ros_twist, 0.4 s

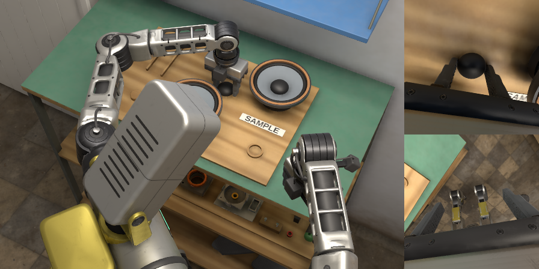R 392 -99 207, 0 0 -100, 0 -100 0, 110. L 459 385 23, 0 0 -100, 56 -83 0, 52. Base. Camera -12 -515 1279, 22 52 -83, 90 -43 -3

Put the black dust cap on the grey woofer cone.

right_twist: {linear: {x: 0.000, y: 0.000, z: 0.000}, angular: {x: 0.00, y: 0.00, z: 0.00}}
right_gripper: {position: 0.110}
left_twist: {linear: {x: 0.000, y: 0.000, z: 0.008}, angular: {x: 0.00, y: 0.00, z: 0.00}}
left_gripper: {position: 0.039}
cmd_vel: {linear: {x: 0.000, y: 0.000}, angular: {z: 0.000}}
